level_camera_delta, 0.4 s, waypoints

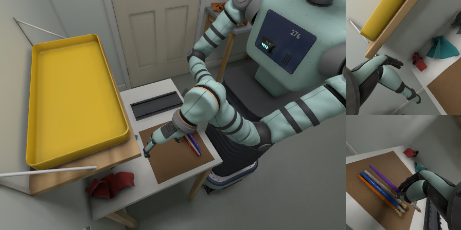R 87 647 394, 0 100 0, -88 0 -48, 6, tips 13 30 105, 17 48 106, 3 49 105. L -15 464 228, 0 100 0, 92 0 40, 81, tips 13 10 103, 18 -89 104, 3 -90 105. Base. Camera 709, 2 80 59, 100 -3 0

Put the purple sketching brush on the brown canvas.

R502515495500500500494t502513496i500491497m500497499 L500500501 B501500500
